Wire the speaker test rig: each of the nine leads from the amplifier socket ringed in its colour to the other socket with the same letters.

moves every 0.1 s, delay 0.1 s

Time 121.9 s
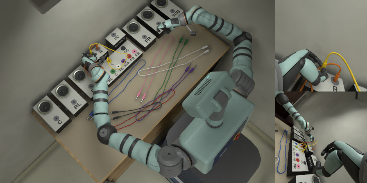C571 R530800438450586494414450489012t514522591i514557591m505536562e636803427 L436821421515548586599499483003t516473591i515453592m505462553e466798304

L496507505501499501500t502476483i505522482
L498506501t502477485i505521484
L499504499t501481489i504518488m500499499
Lt500485492i503514491
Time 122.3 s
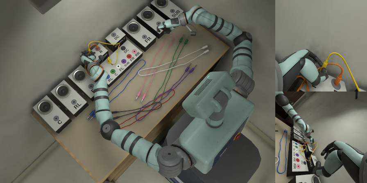C571 R530800438450586494414450489012t514522591i514557591m505536562e636803427 L434824424514547587599500484003t516473592i516454593m505462553e469800310

L500499498t500486493i503513492
hold
hold
hold
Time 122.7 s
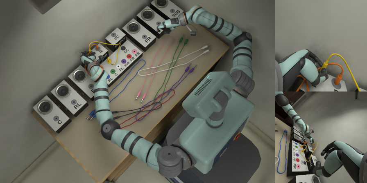C571 R530800438450586494414450489012t514522591i514557591m505536562e636803427 L434825424514547587599501484003t515473592i515454593m505462552e470800310

hold
hold
L501498497
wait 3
L500499497502500498500
